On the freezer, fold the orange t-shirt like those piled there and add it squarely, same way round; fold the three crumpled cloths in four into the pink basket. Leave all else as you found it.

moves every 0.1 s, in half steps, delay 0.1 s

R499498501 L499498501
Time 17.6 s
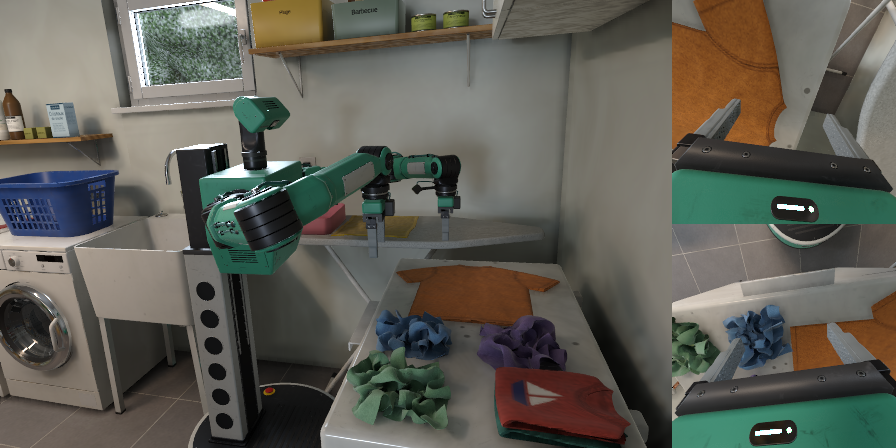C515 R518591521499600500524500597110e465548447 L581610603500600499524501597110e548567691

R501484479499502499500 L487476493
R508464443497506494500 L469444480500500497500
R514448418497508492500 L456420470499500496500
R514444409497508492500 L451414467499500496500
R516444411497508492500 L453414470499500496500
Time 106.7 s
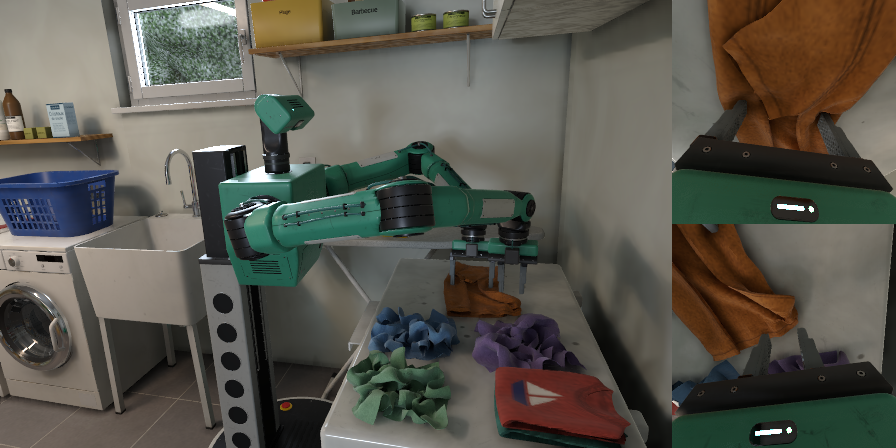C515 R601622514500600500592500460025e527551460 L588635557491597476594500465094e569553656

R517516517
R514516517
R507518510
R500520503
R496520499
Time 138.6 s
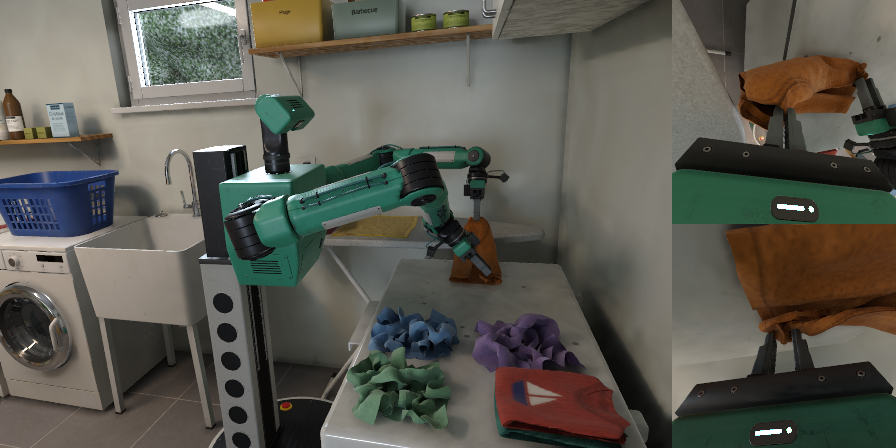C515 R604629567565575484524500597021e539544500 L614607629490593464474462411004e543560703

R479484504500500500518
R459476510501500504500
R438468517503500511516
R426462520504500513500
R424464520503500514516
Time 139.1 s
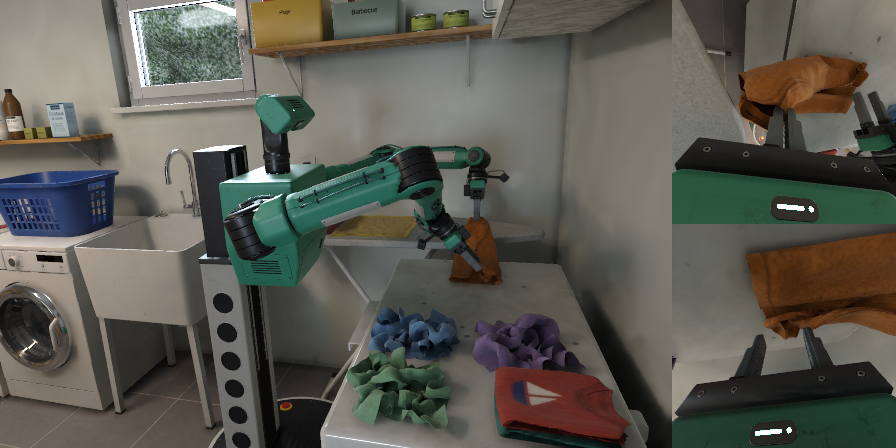C515 R596624569562577485524500597055e538540499 L614607629490593464474462411004e543560703

R424464520503500514500
R426464520504500516517
R426464520504500516500e490474501
R431466518503500514500
R453478513
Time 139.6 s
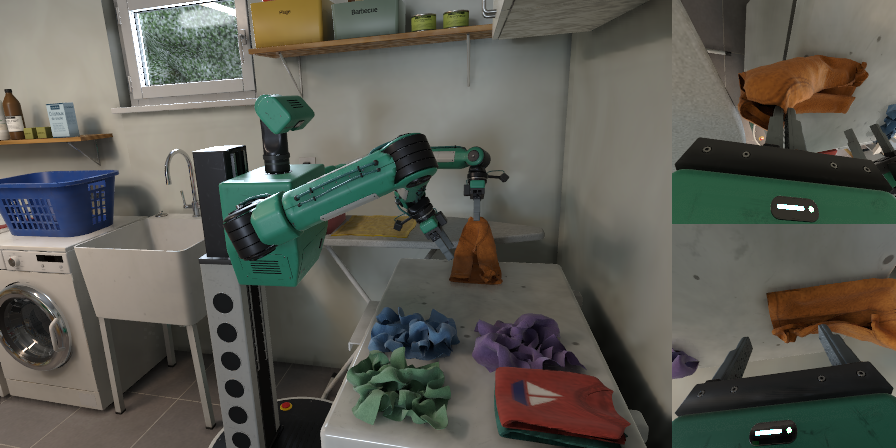C515 R577615575552585488524500597088e535532498 L614607629490593464474462411004e543560703

R482490504
hold
hold
R497500497
hold
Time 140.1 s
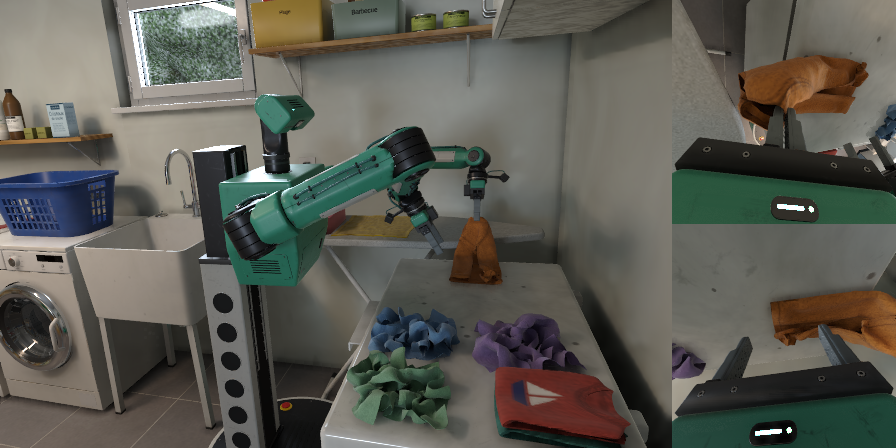C515 R571612577549587488524500597088e534530498 L614607629490593464474462411004e543560703

R492496503501500501507 L499492501
R482490513501500504500 L500484506503500500500
R473488521501500507513 L500476508
R469486523503500508500 L499474507503500500500
R470486521503500508507 L499474510503500500500e500486497
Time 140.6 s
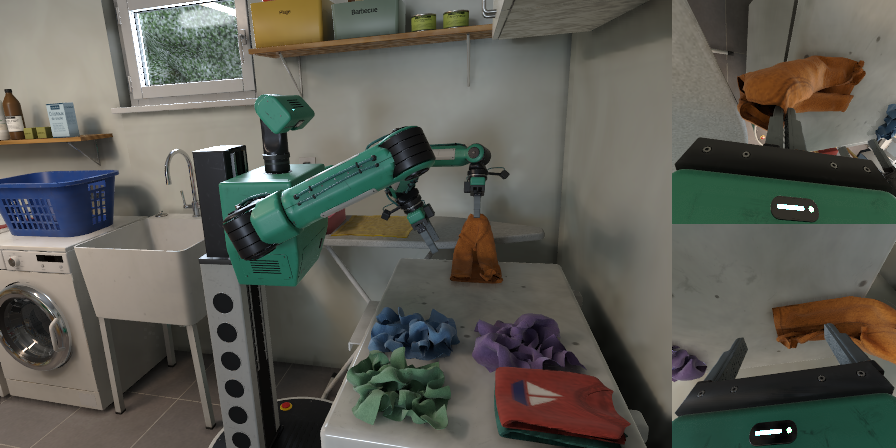C515 R567611580545588489524500597103e534530500 L614604631490593465474464411004e543559703

R470486521501500507500 L500476508504500499500
R477488517500500506500 L499474501506500497500
R487494507 L493476487513500496500
R494498500501500501500 L492474475517500494500
R497498497 L490474470520500494500
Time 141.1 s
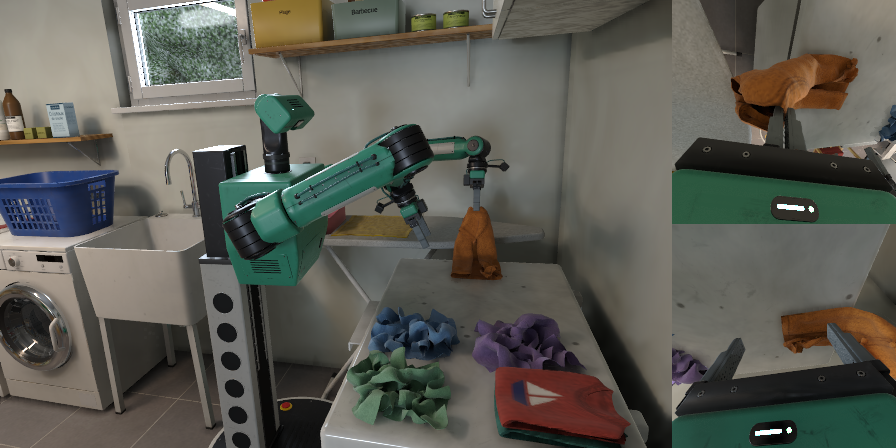C515 R562609584541591489524501597110e534529502 L614598631492596472473471408004e543556702

L490476473518498496500
L490476473518498496500
L489480472520500494500
L487486467521500493500
L489492466524500493500e521468462
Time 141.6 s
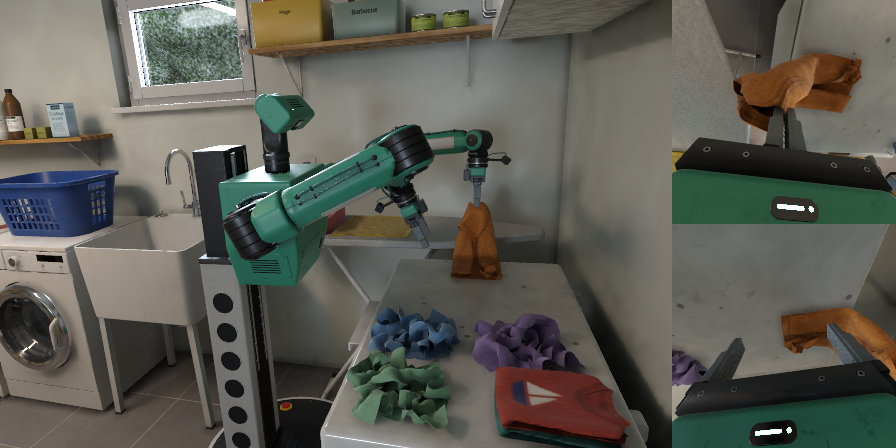C515 R562609584541591490524500597110e534529502 L612593624497599489472488405004e547550696

L487494465525500492500e523468458
L489492463525500492500
L487494465525500492500
L490494473520500494500
L493496484
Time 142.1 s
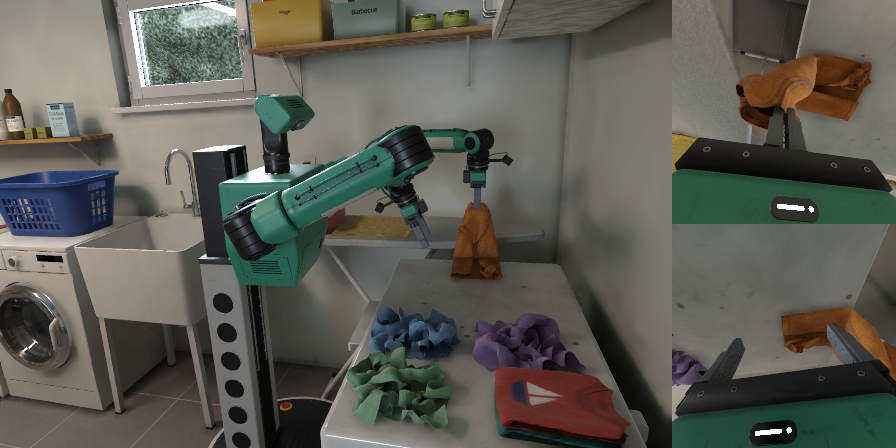C515 R562609584541591490524500597110e534530502 L609592615504599511473511405003e553543686

L496498496503500500500
L497498500
hold
hold
hold
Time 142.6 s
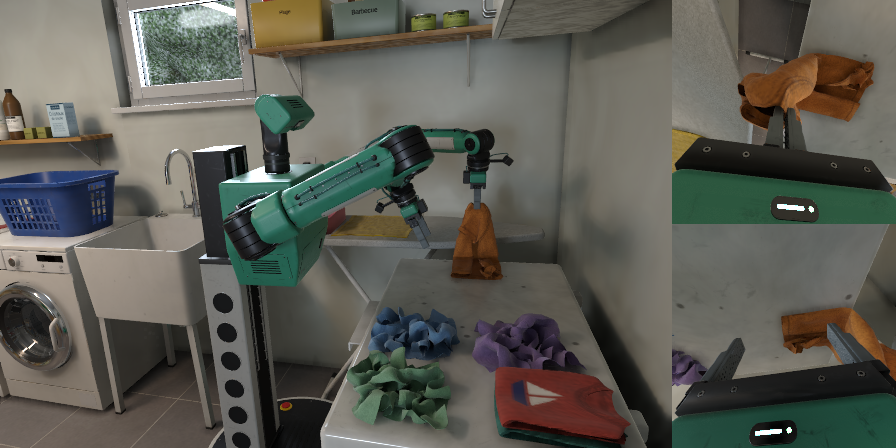C515 R562609584541591490524500597110e534530502 L609592614504599513473514405003e554542684

L499498496
hold
hold
R497498497
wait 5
R497498511 L492504486508500497500
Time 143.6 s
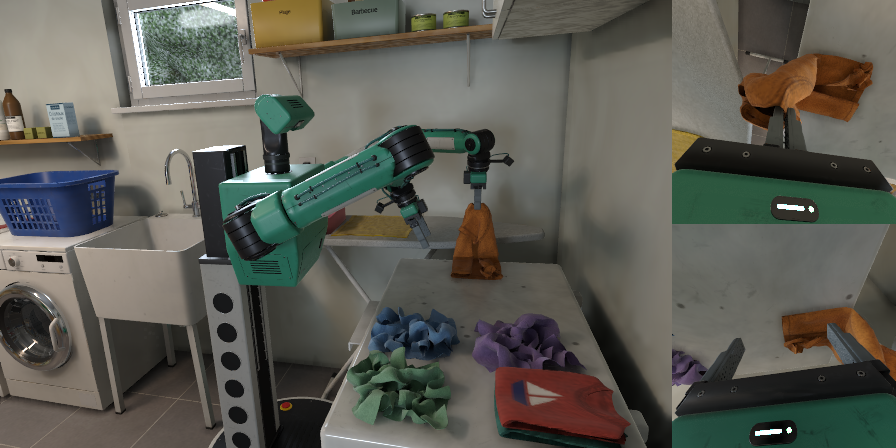C515 R562609584541591490524500597110e534530502 L609592614504599513473514405003e554542683

R496498524 L489510472517500494500
R496498530 L487514465521500493500
R496500530 L487514467520500494500
R496500530 L487512467520500494500e521488451
R494498531 L487512467520500494500e520484446
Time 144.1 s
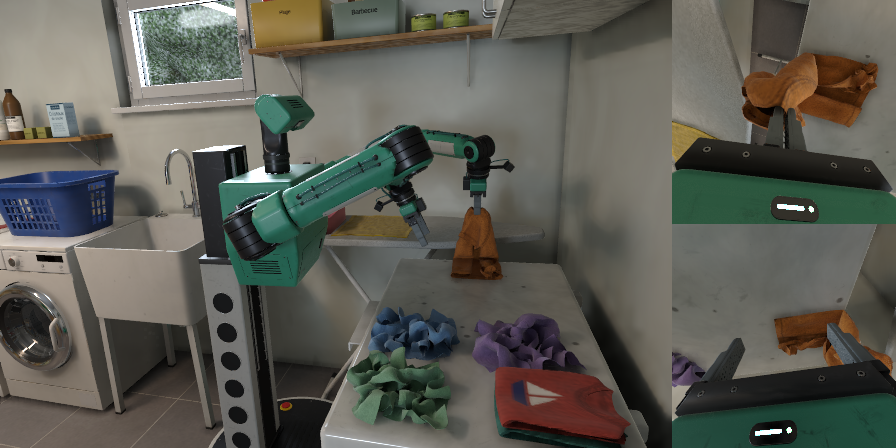C515 R562609590541591490524500597110e535530508 L607595608507596525473527407003e558540676

R496498530 L487512467520500494500
R496498527 L487514467520500494500
R497498517 L489518472520500494500
R497498506 L489524475517502494500
L490528476516502496500
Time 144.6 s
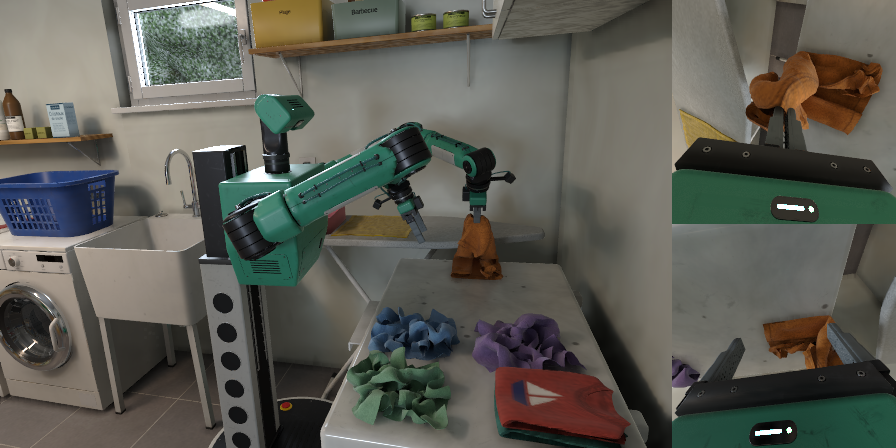C515 R562609597541591490524500597110e535531515 L604599600512590542475544414003e563537662

L490528476516500496500
L489526475516500496500
L490526476514500494500e513504448
L492526475514500494500e507490442
L490526476514500494500e506488438
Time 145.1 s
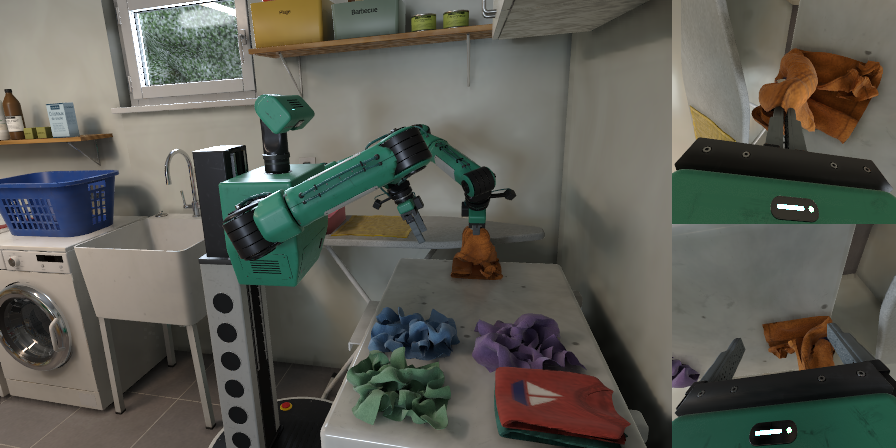C515 R562609597541591490524500597110e535531515 L602607594516583554477556420003e566538650

L492528480513500496500e506498449
L493530487508500497500e508512463
L493532490506500500500e508518475
R497498500 L494532492506500500500
L493532490506500497500
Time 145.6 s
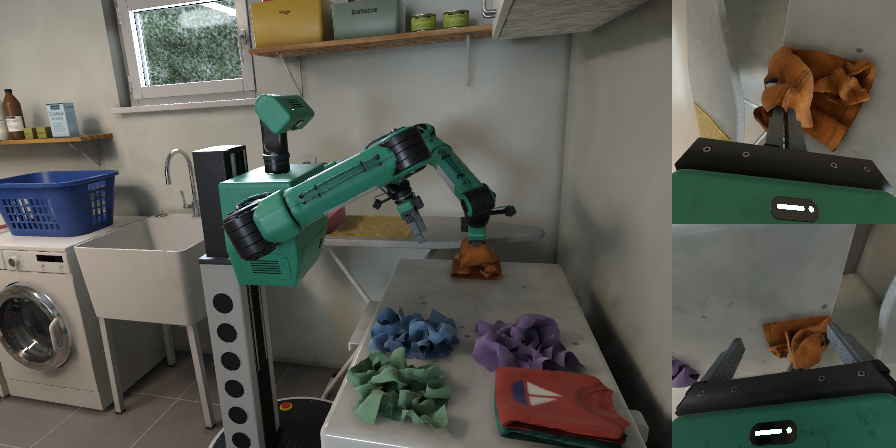C515 R562609597541591490524500597110e535531515 L601616590518577561478564426003e568538639

L494528489506500497500
L496518493504500499500
L497506497
hold
hold
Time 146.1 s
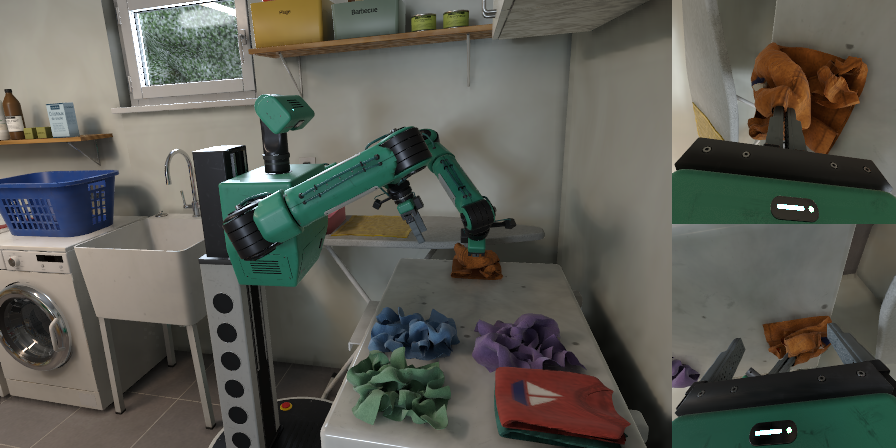C515 R562609597541591490524500597110e535531515 L600622588518574564479567428003e569542635

hold
hold
L497498500
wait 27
L496504490497500500500
L493512482496500501500
L492516475496500501500
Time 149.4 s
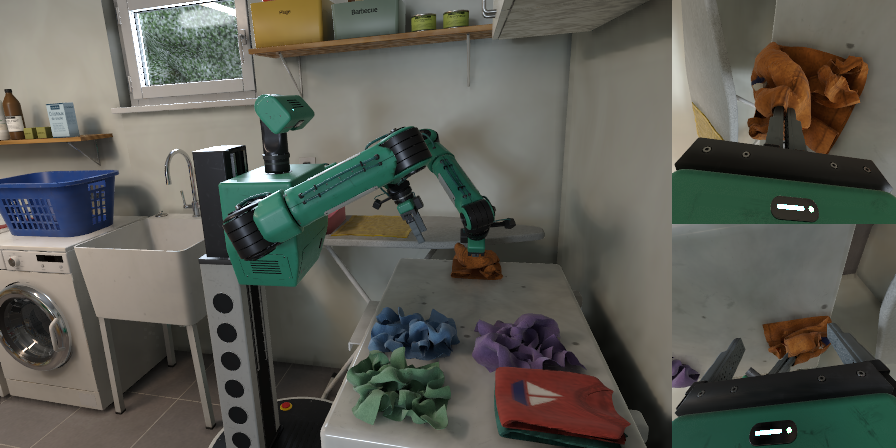C515 R562609597541591490524500597110e535531515 L600622587518575563479566428003e569542635

L492516475496500501500
L490516476493500501500
L492514477493500501510
L493508484497500500508
L496504490500500500519
